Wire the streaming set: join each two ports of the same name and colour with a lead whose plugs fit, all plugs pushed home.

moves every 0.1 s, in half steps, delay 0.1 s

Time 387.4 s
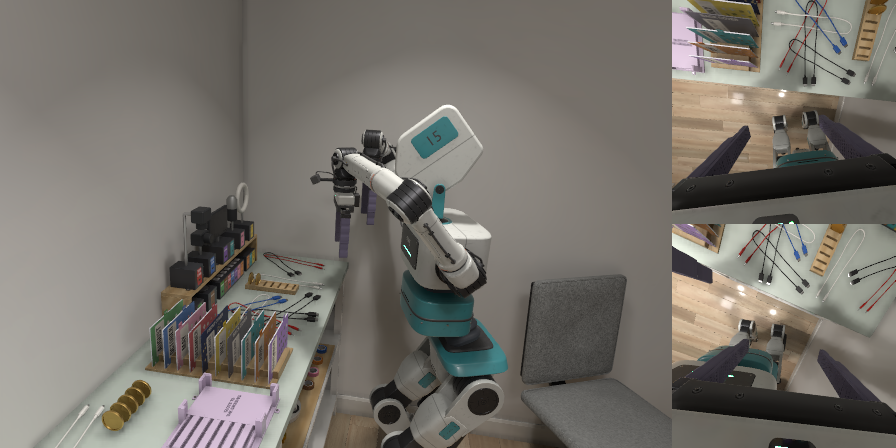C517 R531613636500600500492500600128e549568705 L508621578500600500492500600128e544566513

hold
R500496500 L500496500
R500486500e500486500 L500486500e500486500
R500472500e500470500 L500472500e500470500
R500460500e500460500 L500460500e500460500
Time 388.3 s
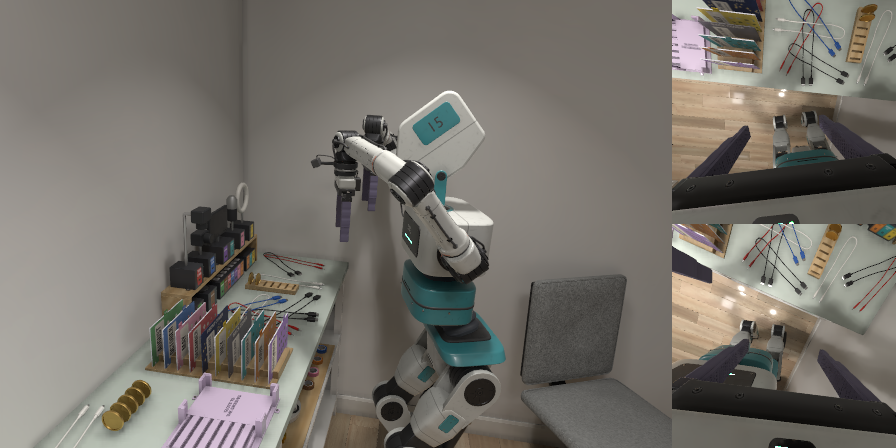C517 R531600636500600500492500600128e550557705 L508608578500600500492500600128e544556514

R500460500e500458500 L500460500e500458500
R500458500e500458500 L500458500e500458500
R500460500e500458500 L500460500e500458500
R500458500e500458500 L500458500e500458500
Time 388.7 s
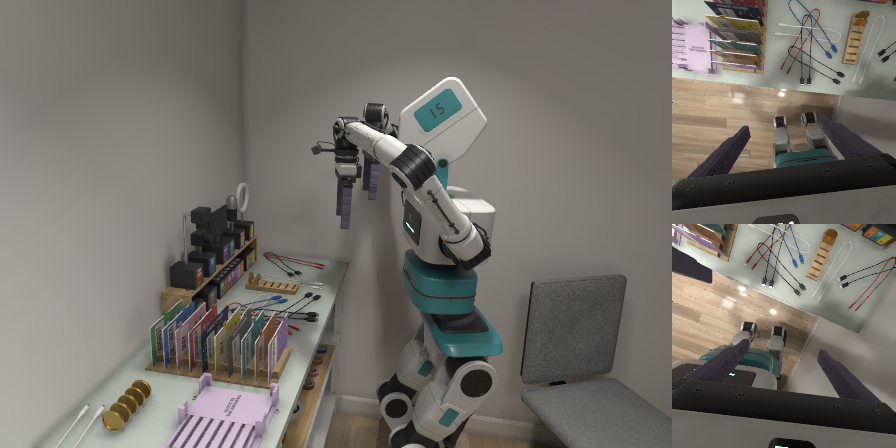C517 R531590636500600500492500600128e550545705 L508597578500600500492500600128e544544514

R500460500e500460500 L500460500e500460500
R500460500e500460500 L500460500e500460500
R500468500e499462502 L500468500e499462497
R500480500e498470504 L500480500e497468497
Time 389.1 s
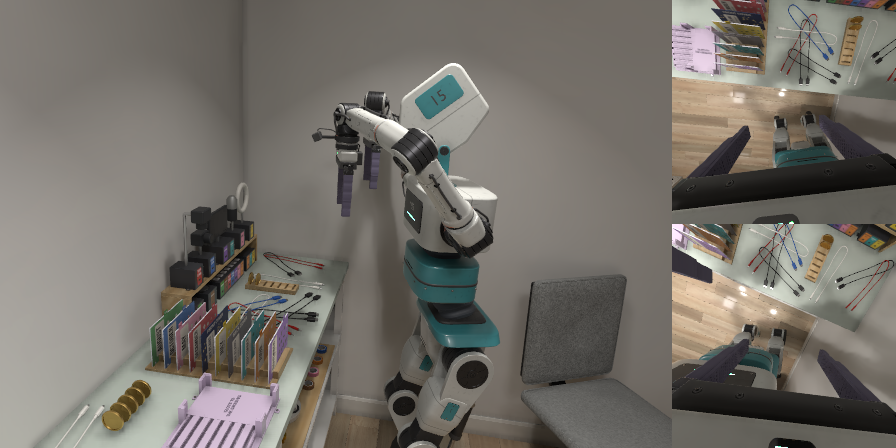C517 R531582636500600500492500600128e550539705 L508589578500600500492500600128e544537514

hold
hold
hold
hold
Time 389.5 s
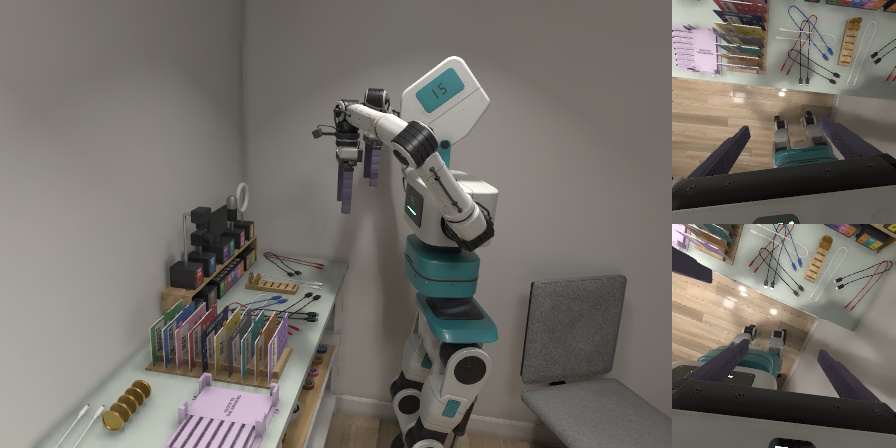C517 R531581636500600500492500600128e549535705 L508588578500600500491500600128e544533513

hold
R500498500 B500500502
B500500513
B500500530
B500500547
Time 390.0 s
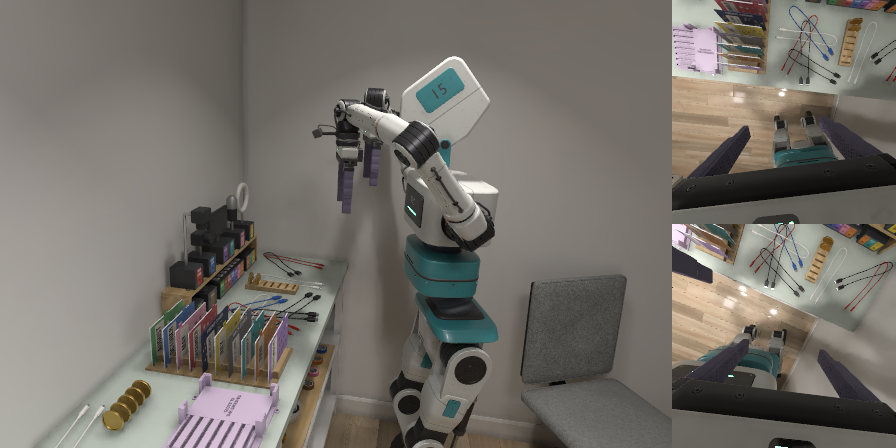C517 R530580635500600500490500600128e548535705 L508588577500600500490500600128e545533513

R500500496 L500500496 B500500557
B500500560
B500500556
B500500545
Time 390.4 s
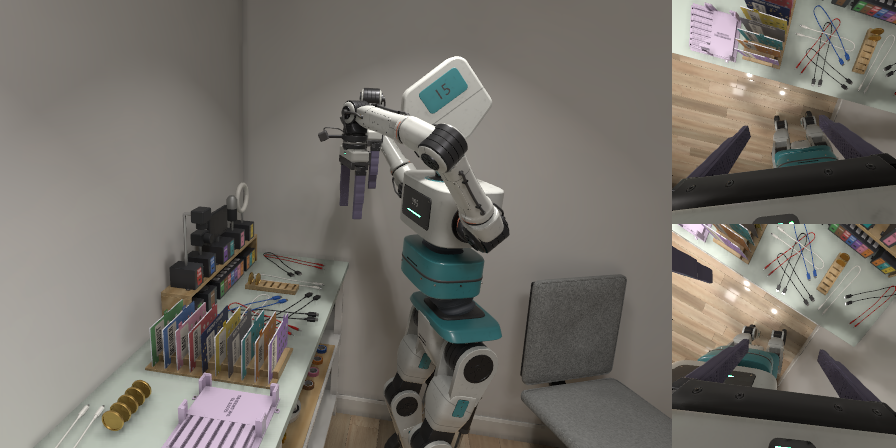C517 R526580623500600500474500597128e532535695 L513588562500600500474500597128e560534505

B500500529
B500500512
R498500504 L500498504
hold
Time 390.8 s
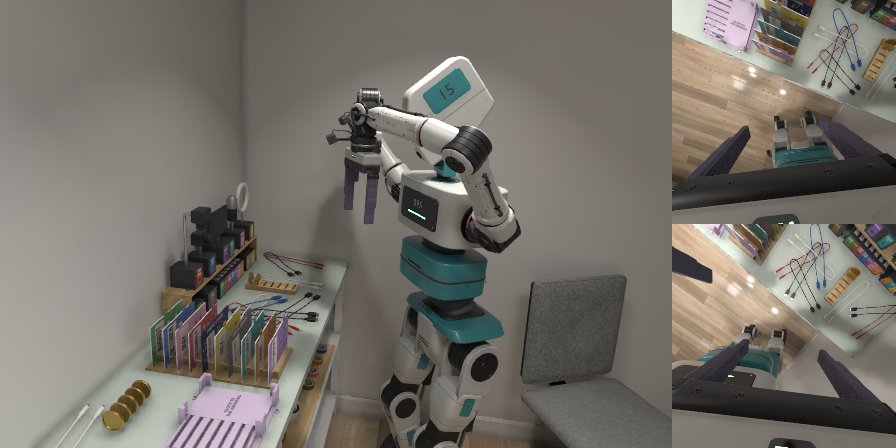C517 R524580616500600500465500594128e523535688 L518588554500600500465500594128e570534502

hold
hold
hold
B503500506
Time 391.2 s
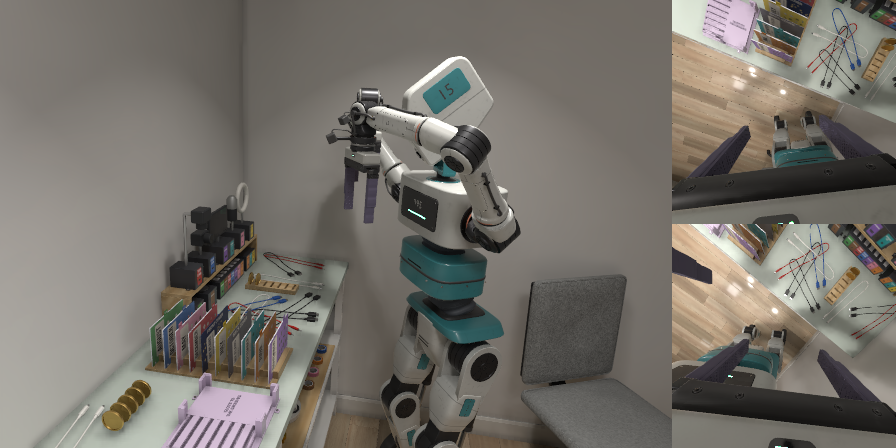C517 R524580616500600500465500594128e523535688 L518588555500600500465500594128e570533502

B510500521
B518501537
B522501545
L498502495 B520501541
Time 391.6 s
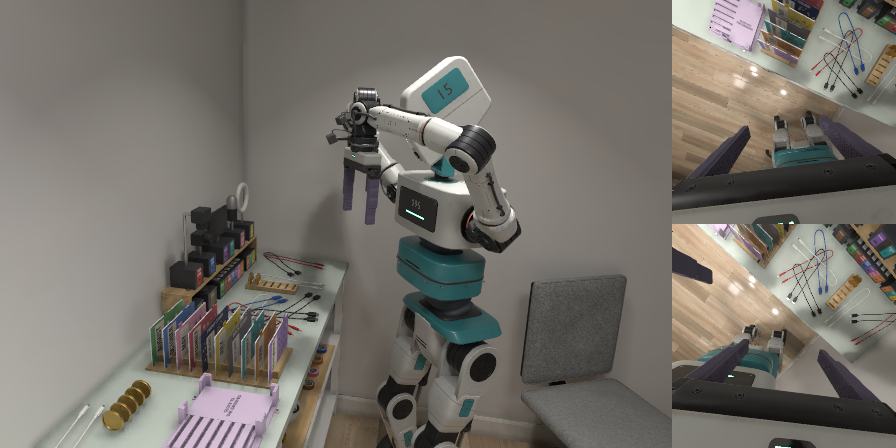C517 R518580609500600500458500591128e509535678 L517588547500600500458500591128e573533497

B513500526
hold
L502498505
hold
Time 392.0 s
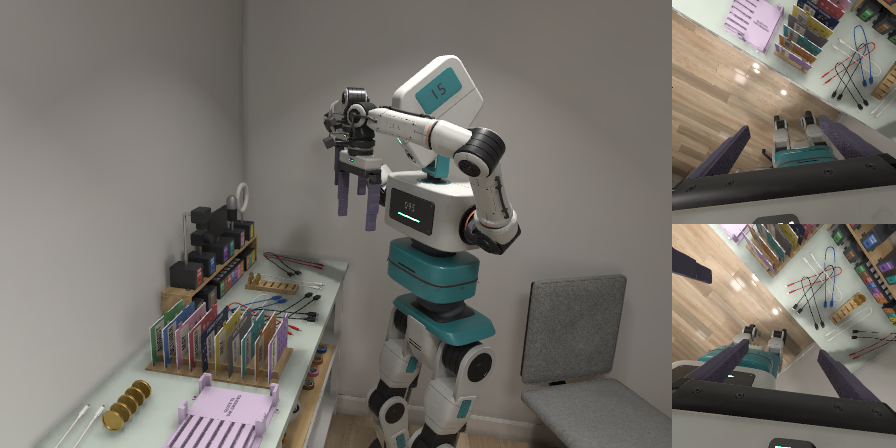C517 R513580601500600501452500588128e502535672 L516588539500600500452500588128e575533494

L500500500
hold
hold
hold
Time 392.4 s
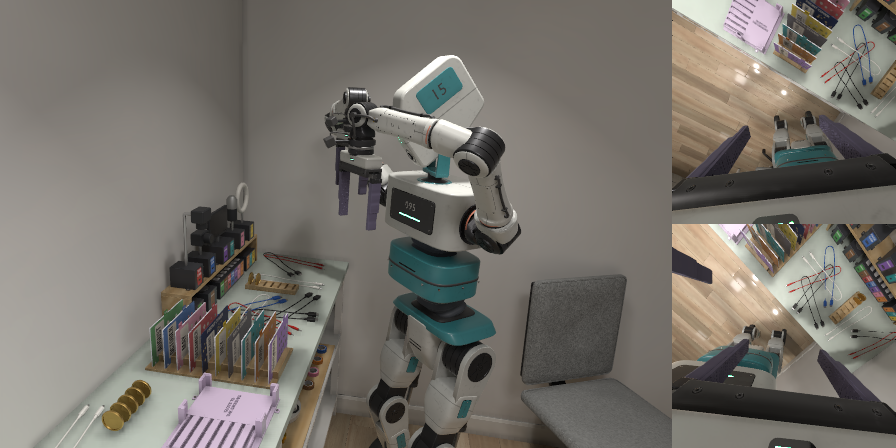C517 R513580602500600500452500588128e503535673 L516588540500600500452500588128e575533495

L497502501
L487508501499504502500
L467522506499510506500
L444536513500518511500e465524500
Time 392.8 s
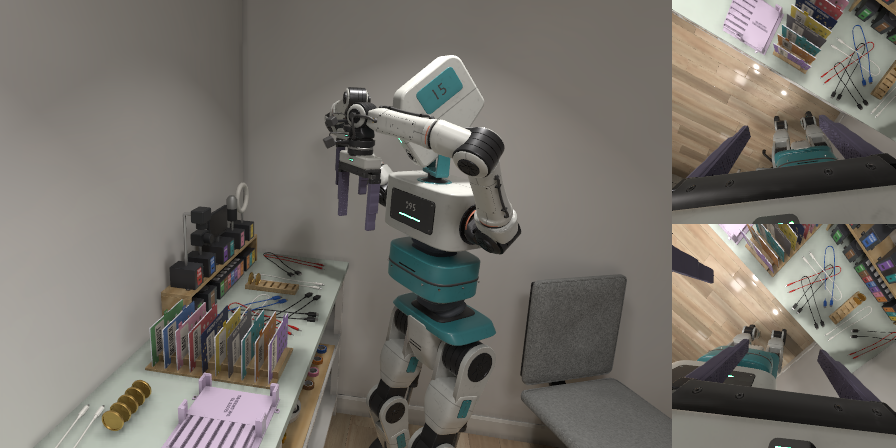C517 R513580602500600500452500588128e503535673 L515589540499600500453500588128e574534495

L421550521499526517500e450536500
L404564531499534522500e440546503
L392574545500540526500e433558504
L384578561502546531500e430570507
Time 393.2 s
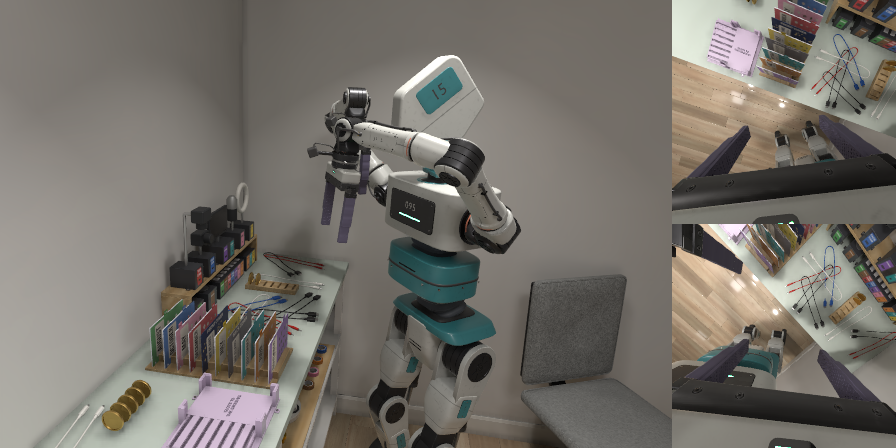C517 R513580602500600500452500588128e503535673 L499599544488599501471496596128e564541496

L384578577502552536500e433580510
L391574592503554538500e435588515
L402566606507554540500e440592518
L416554614509552541500e450592520
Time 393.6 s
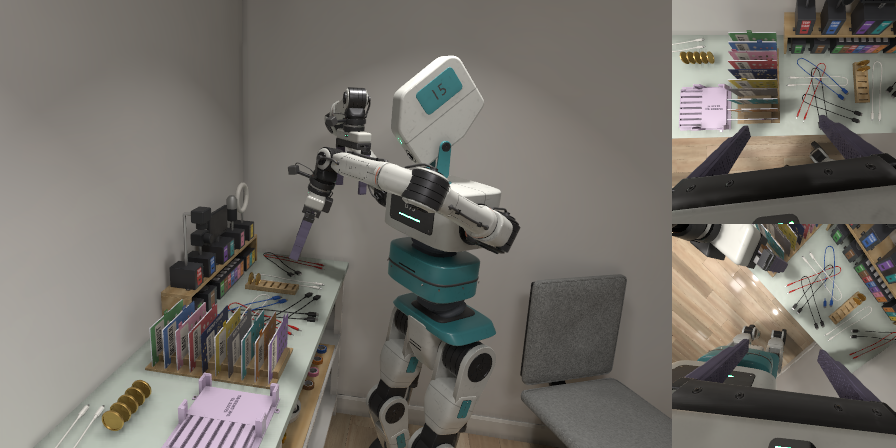C517 R513580602500600500452500588128e503535673 L474617560467594510510492599128e548558499

L432540612509548541500e461588520
L446528605508542536500e468582523
L461516592508534532500e478570521
L474508576508526527500e487558516
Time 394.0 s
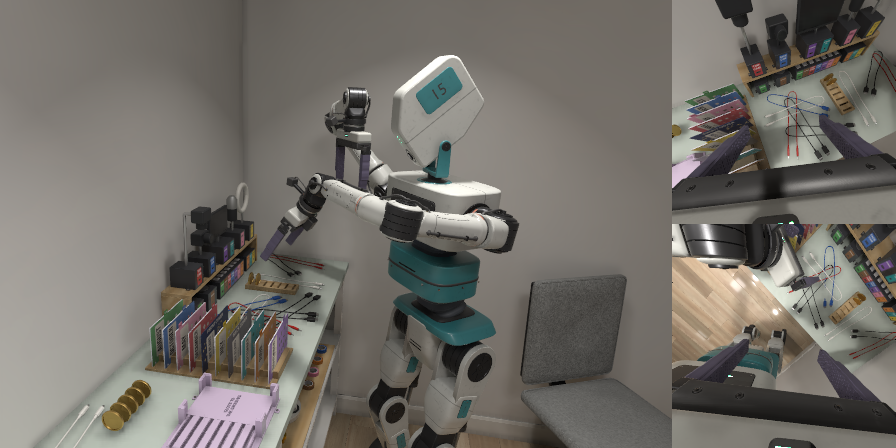C517 R513580602500600500452500588128e503535673 L459626584450581531547495588128e538577504

L483504554506518522500e490542513
L492500529503510512500e495526507
hold
L499502502
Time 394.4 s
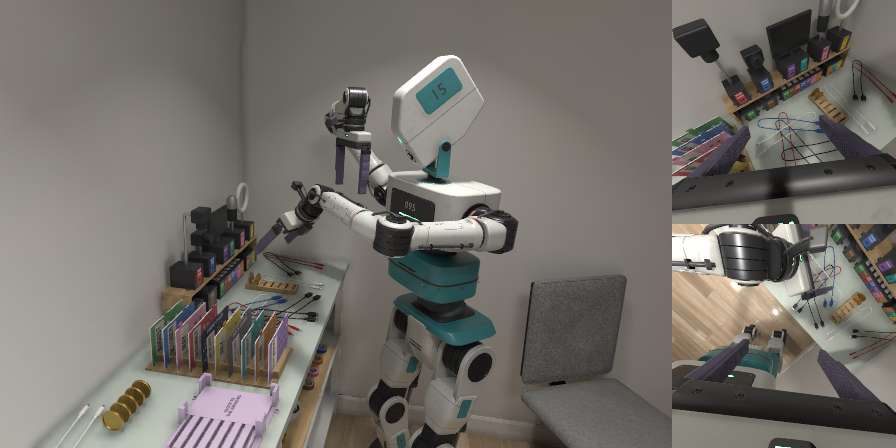C517 R513580602500600500452500588128e503535673 L455627597443571542559500580128e536586507

hold
L500500500
hold
R503500499498500499500
R506502496497500497500
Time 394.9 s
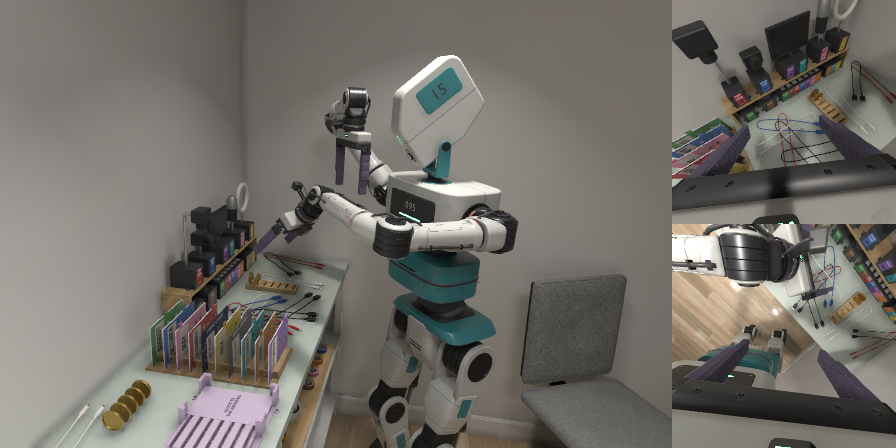C517 R513580602500600500452500588128e503535673 L454628597443571542560500580128e536587507

R512504492492500492500
R519504486488500486500
R525504482486502483500
R532504477483502480500
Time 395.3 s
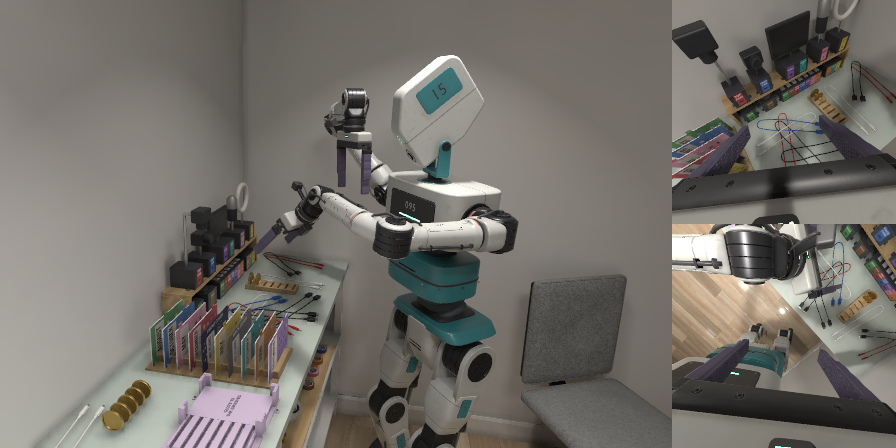C517 R516581600506600495453507588128e502537674 L454628597443571542560500580128e536587507

R539500471478502475500
R544492469473504471500e496524529
R547486466471506466500e497526532
R551476463468508462500
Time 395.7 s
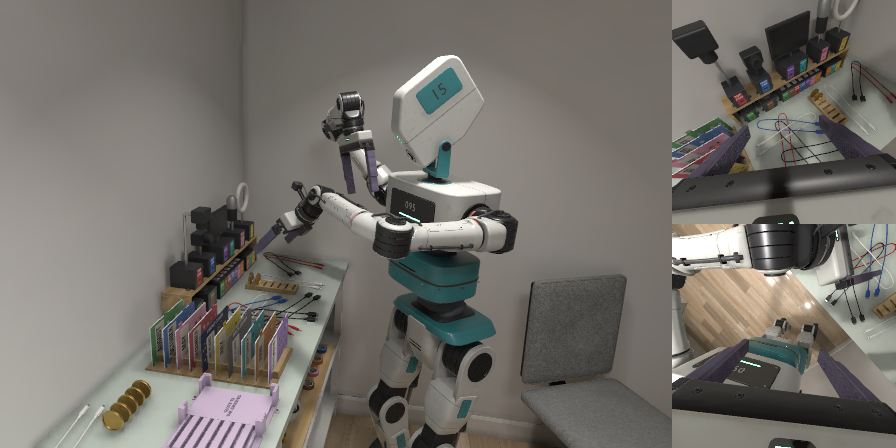C517 R524581594524595479458530586128e500541679 L454628597443571542560500580128e536587507

R552464459465512459500
R548448460463514454500
R542434459462516451500
R530420461462520447500
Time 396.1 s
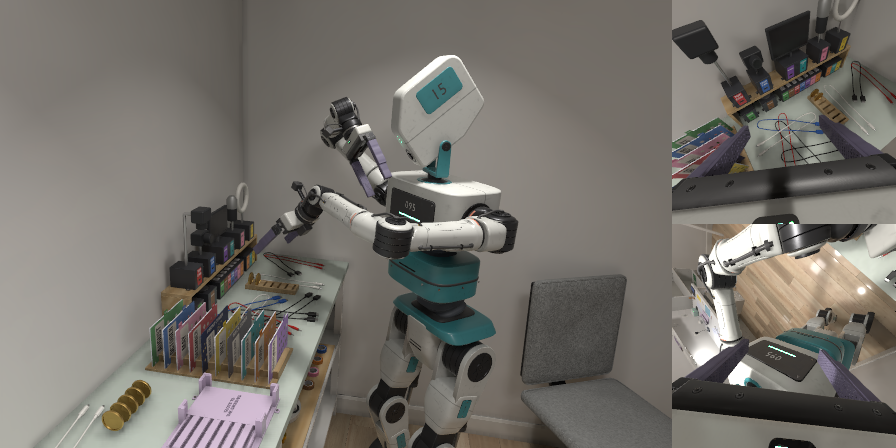C517 R535573585548574453480561576128e499550687 L454628597443571542560500580128e536587507

R517408466460522441500
R498398473459526439500
R476392481460530437500
R451390488461534433500
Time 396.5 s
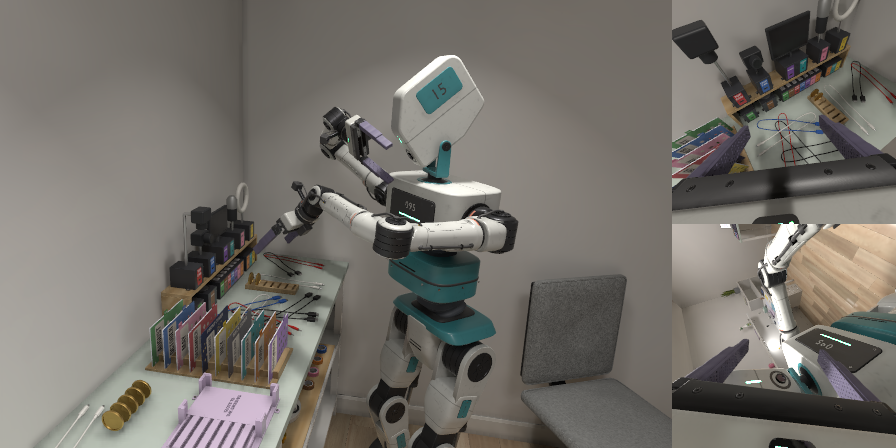C517 R538550577560526424529581551128e500565698 L454628597443571542560500580128e536587507

R425396498465536429500
R399408511466538427500
R376426525470542424500
R357448539475542417500
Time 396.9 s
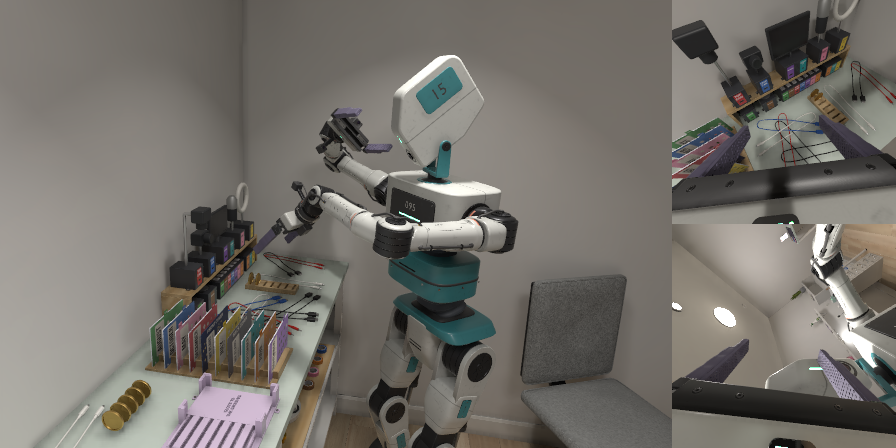C517 R523531577540481411574564520128e504576705 L454628597443571542560500580128e536587507

R350474551477534412500
R357502554481526411500
R369530552487520414500
R381556549491516415500e537554516
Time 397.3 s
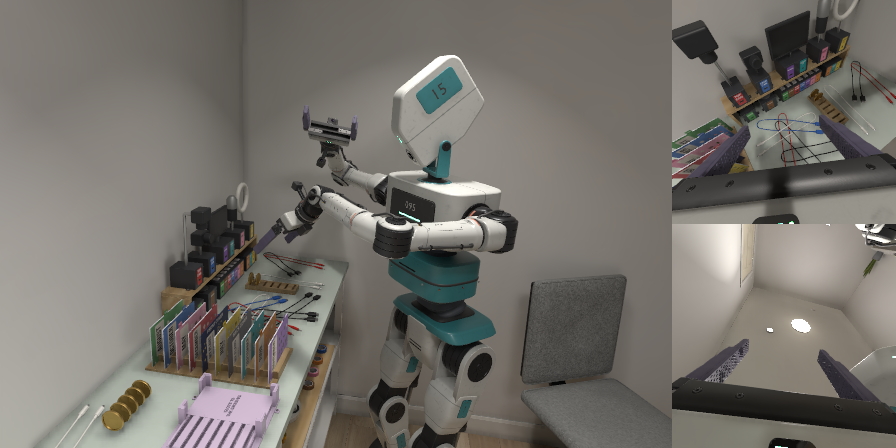C517 R492524587493455411599505490128e512590712 L454628597443571542560500580128e536587507

R399582544492512416500
R417606536497506416500
R430620535497504411500e542552509
R422630560492508403500e547562503
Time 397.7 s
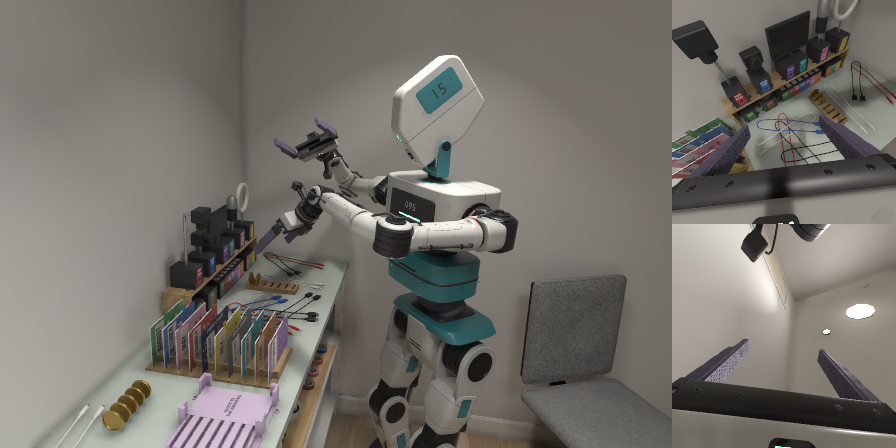C517 R467545598456469416576438482128e523605715 L454628597443571542560500580128e536587507

R397624604479522397500
R383614641468536402500
R394608657463544408500
R417612658458546415500
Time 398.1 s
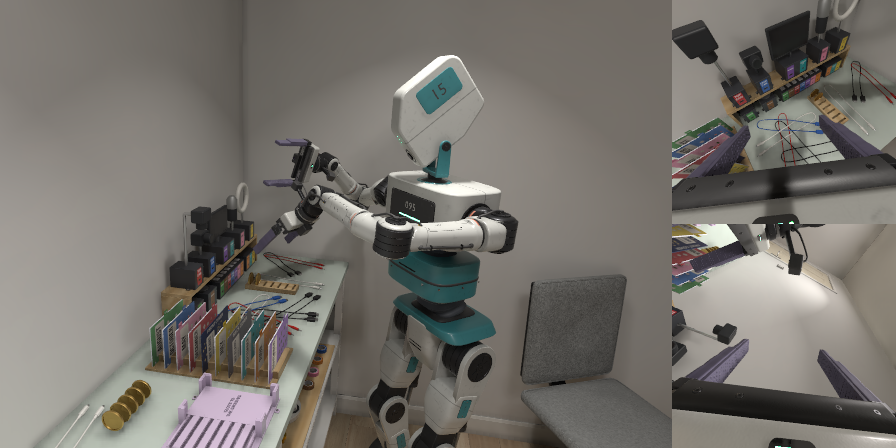C517 R448569618432495427519402489128e532616715 L454628597443571542560500580128e536587507

R442616656456548420500e543546486
R465620648456548425500e539544484
R486620635456546431500e539536484
R504618623456546435500e539530486
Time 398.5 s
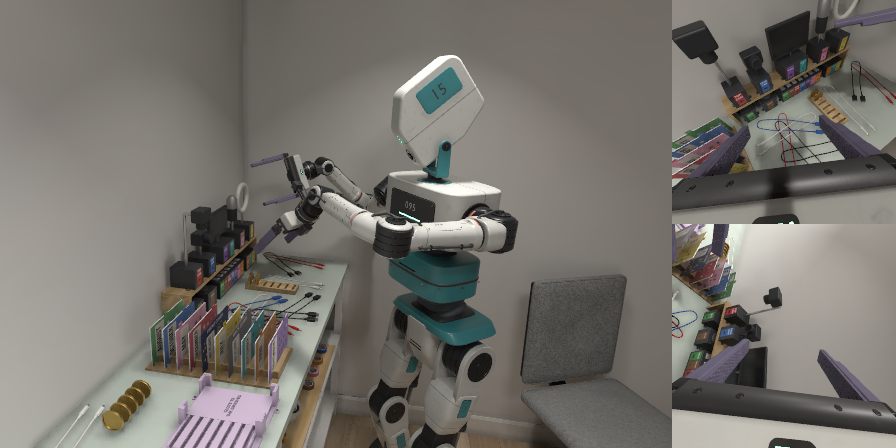C517 R434598655416527453456416531128e545628711 L454628597443571542560500580128e536587507

R519614608459544439500e535528485
R530608593463540445500e530524485
R536598579464538452500e530522485
R541590568469536456500e528520486
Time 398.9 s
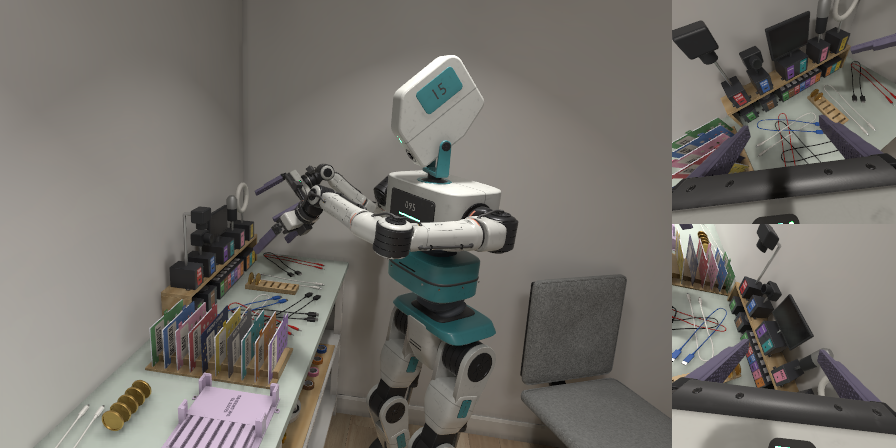C517 R438620676420549466442451566128e551633708 L454627597443571542560500580128e536587507

R542578555473532462500e523514486
R538566543475526467500e518512488
R536554533480522472500e515510491
R531542524483518478500e512508492
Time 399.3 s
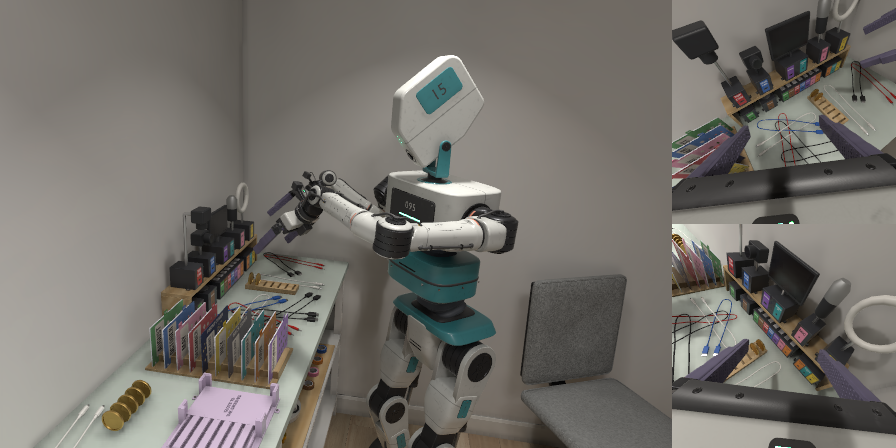C517 R447637688429564471452485586128e557637705 L454627597443571542560500580128e536587507

R523532517490514483500e509504495
R516520509494508489500
R507510503
hold
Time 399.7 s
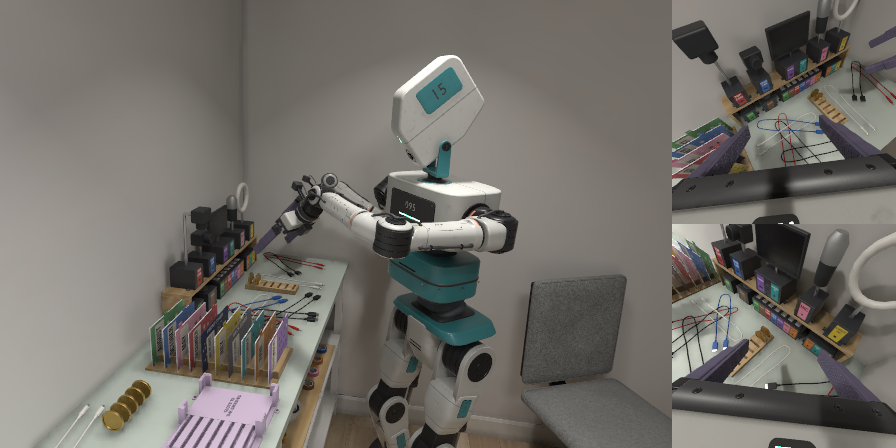C517 R453645692435570472460499592128e559638703 L454628597443571542560500580128e536587507

R500500500500500500500
hold
hold
R500500500500500500482 L509492489500498500486
R500500500500500500465 L522484475498496499460
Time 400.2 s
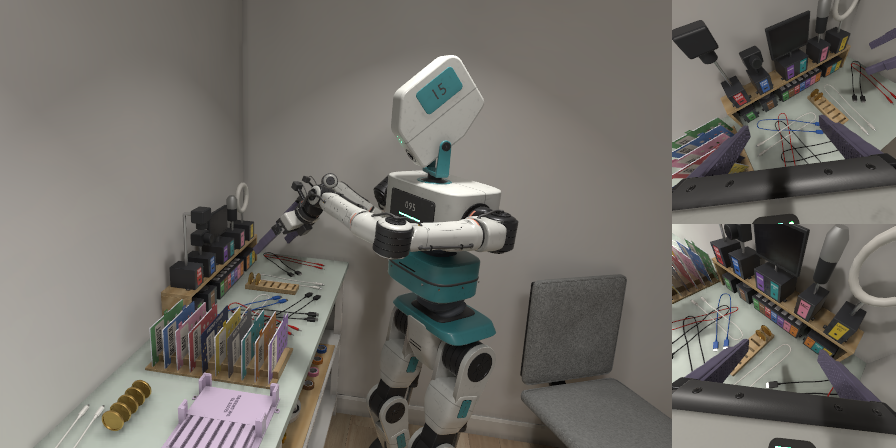C517 R453645692435571472461500592128e559638703 L455627597443571542559500580128e536587507

L538472453497494497460
R500500500500500500460 L549462436498492495460
R500500500500500500473 L558458427498492495460
R500500500500500500473 L561458424496492494460e546464439
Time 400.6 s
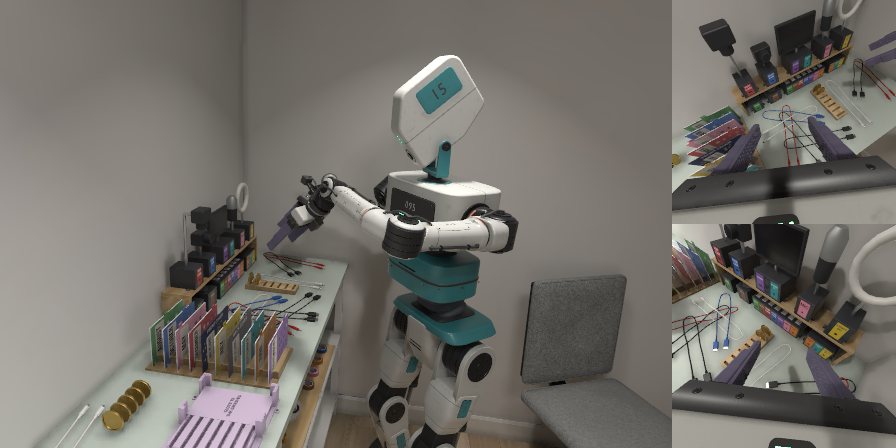C517 R453645693435571472461500592076e559638703 L465619583443573537555500584088e543582495

L561458424496490494460
R500500500500500500483 L561458424496490494460
L562458422497492492500
R500498500500500500490 L562460422497492492463
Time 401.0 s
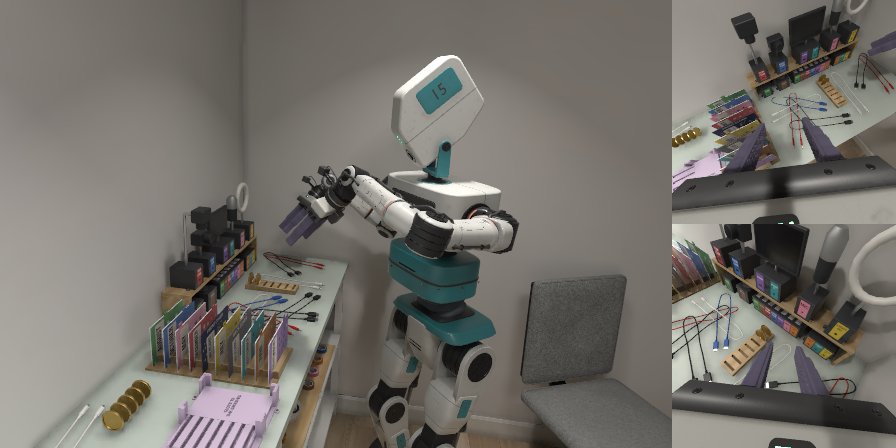C517 R453645693435571472460500592040e559638703 L477611569443576532549500587056e551577485

L564462423497490492500
R500500500 L564462423497490492500e566476457
L562464422496490494500
L564466421496490494500
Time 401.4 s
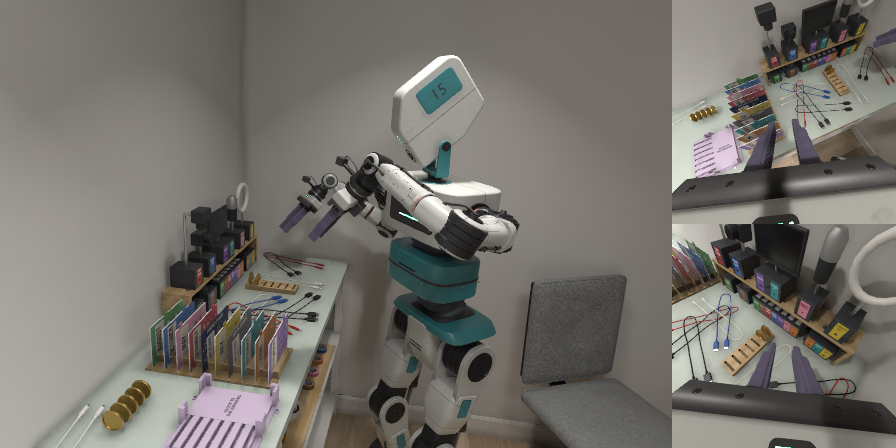C517 R453645692435571472460500592030e559638703 L493602549444579526542500591030e569572472

L565468419497492492500
L565470419499492493500
L565474419499490493500
L565478419496490494500e582500476
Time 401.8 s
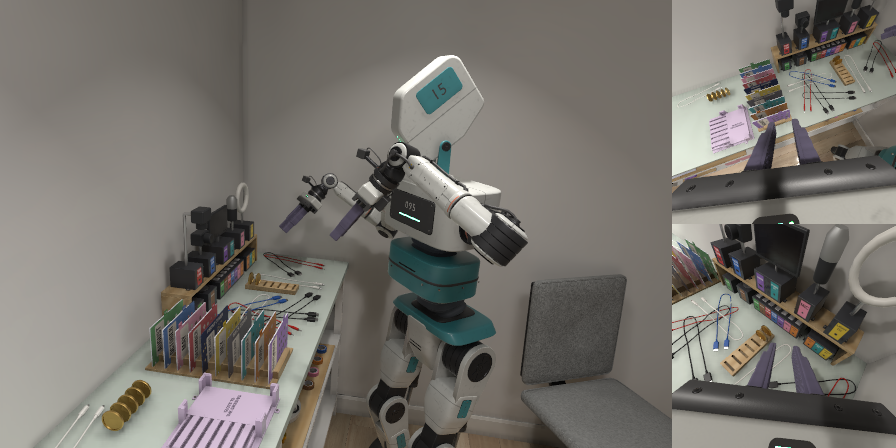C517 R453645692435571472460500592030e559638703 L505596534446581521536500593030e582572467

L567486420496492494500e587504481
L565498419499492493500
L560518426499492493500
L550536439
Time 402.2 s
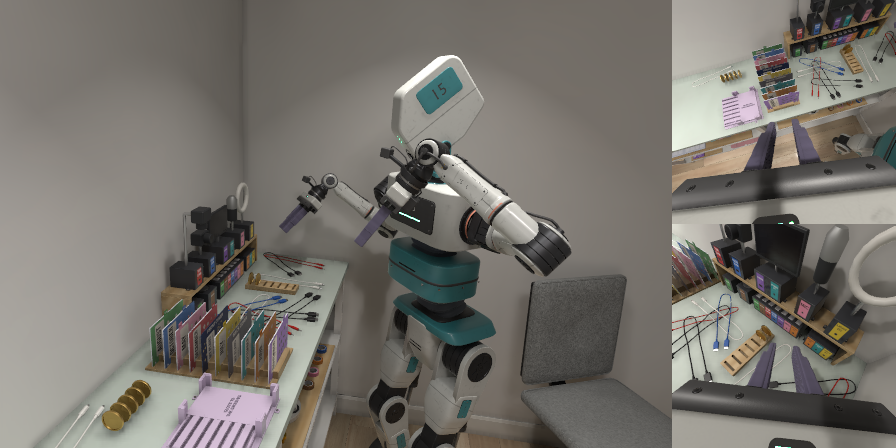C517 R453645692435571472460500592030e559638703 L521595515448584516529500596030e606576461

L532540461499496497500
L516532478
L506518492
hold
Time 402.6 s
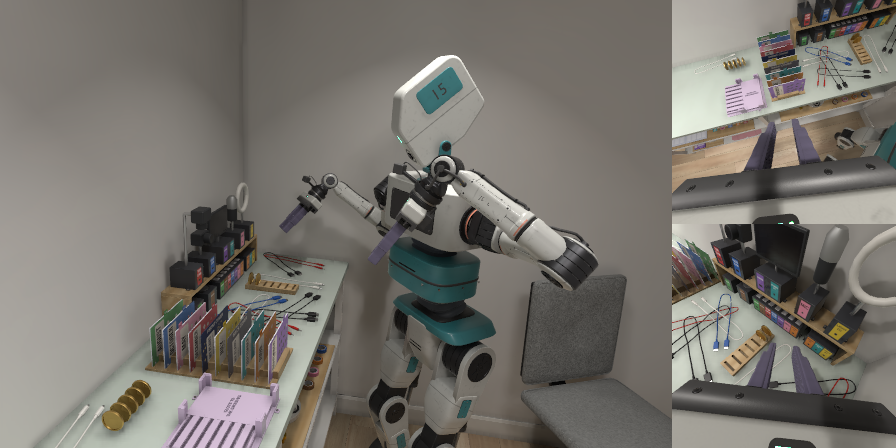C517 R453645692435571472460500592030e559638703 L526602509449585515528500596030e614580461

hold
hold
R499500497
R498502495498500499500
R495504487494500498500
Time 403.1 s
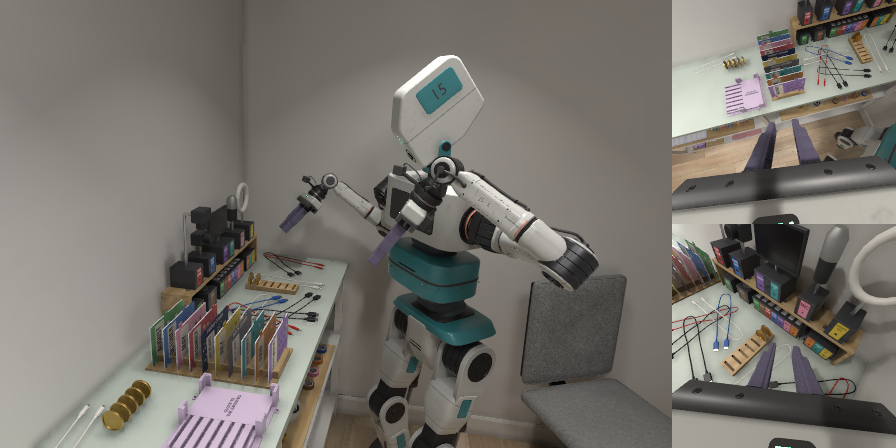C517 R453645692435571472461500592030e559638703 L526602509449585515528500596030e615580461

R493506475491500496500
R491508466489500495500e483512493
R487510455485500494500e476516490
R484512445482500492500e472514488
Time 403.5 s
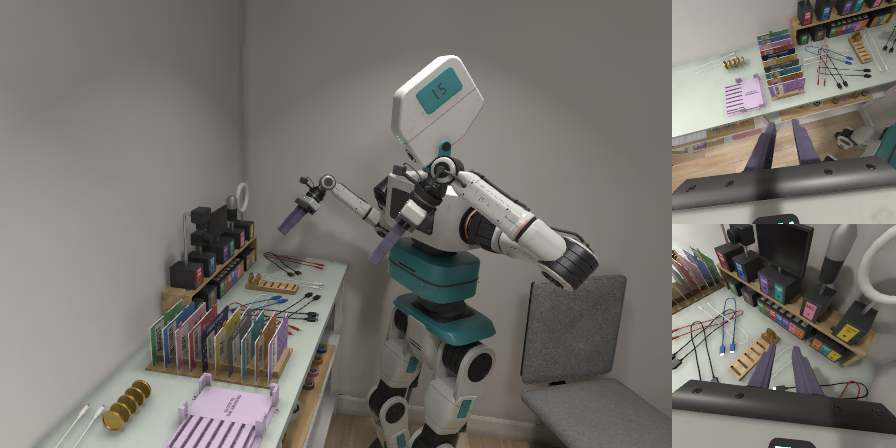C517 R451646687437570468461507592030e557640703 L526602509449585515528500596030e615580461

R484512436478498491500e470514489
R483510428477498488500e464516487
R483508417476498485500e459516484
R485506409474498484500e455514483
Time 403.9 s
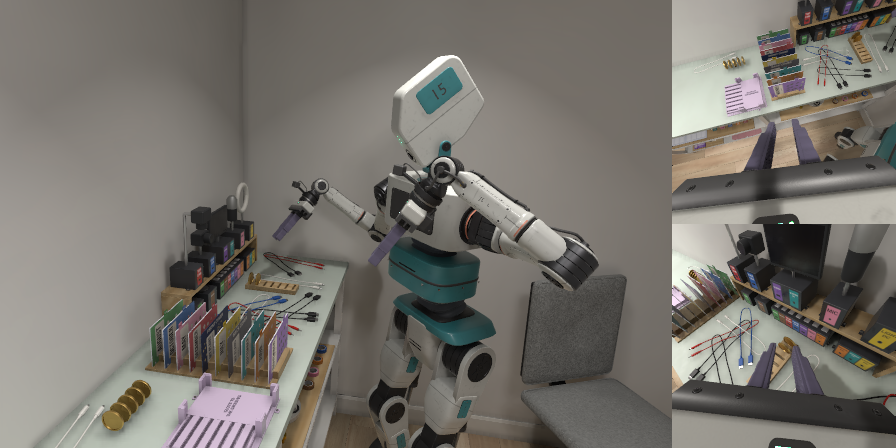C517 R448649673442569456461524589030e550643700 L526602509449585515528500596030e615580461

R487504403473496482500e453514482
R490502396475496478500e446512479
R493498390475494476500e442510477
R496492387478494475500e440506477
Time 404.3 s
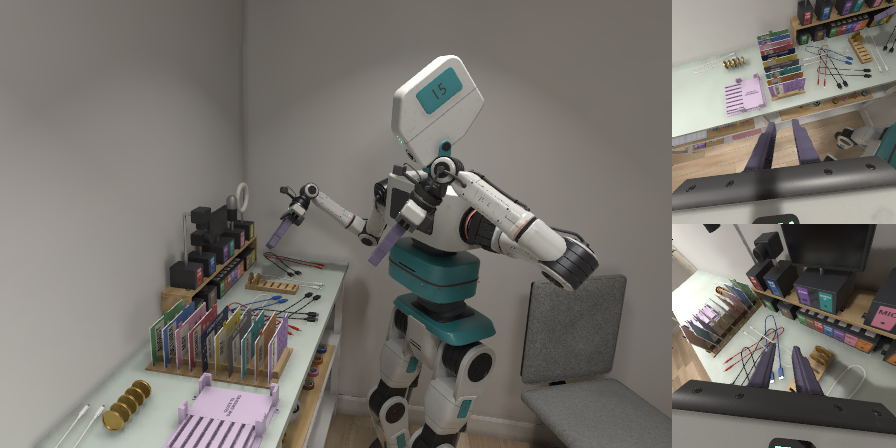C517 R445650649455566440465549580030e536646695 L526602509449585515528500596030e615580461

R503488386481494472500e437502475
R509486387482494471500e436498472
R515486389485494470500e436494472
R520484393492494468500e434490472
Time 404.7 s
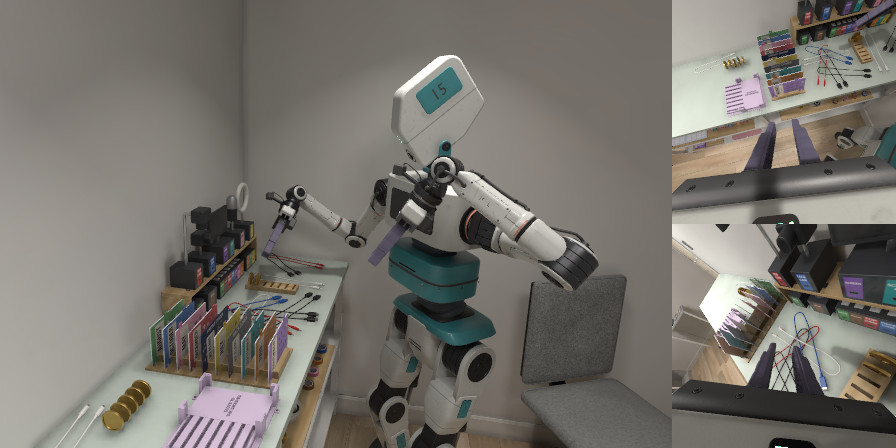C517 R446648623472565429475566571030e522646689 L526602509449585515528500596030e615580461

R526484400496496468500e432484471
R529484408499498467500e436478472
R532486416503500467500e438472473
R532490426510502467500e438466473
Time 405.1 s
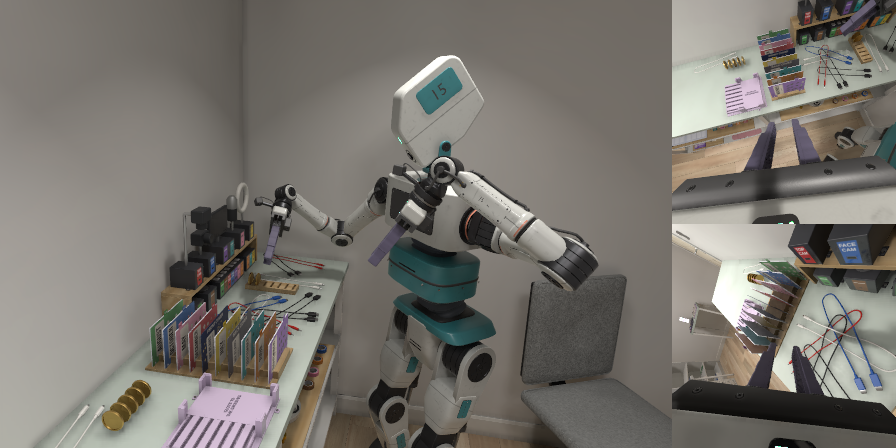C517 R450645604489568427489572569030e510643684 L526602509449585515528500596030e615580461

R533494438515504470500e440462477
R532496451519508471500e444458478
R529498462523514473500e449454482
R524502473526518474500e452450484 L500500500
